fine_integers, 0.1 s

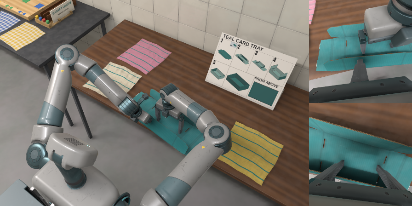R 619 -11 15, 1 0 -100, -1 -100 0, 128. L 566 82 45, 46 -7 -89, -9 -100 3, 0. Base. Camera -120 -497 1257, 51 39 -77, 58 -81 -4
61936,-1113,1482,31413,-166,120,12767,56618,8238,4497,30042,-1273,7298,0,0,0,0

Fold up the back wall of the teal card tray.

61769,-1245,484,31326,-25,25,12800,53991,9933,5850,29776,-1524,6659,48,-14,1,1
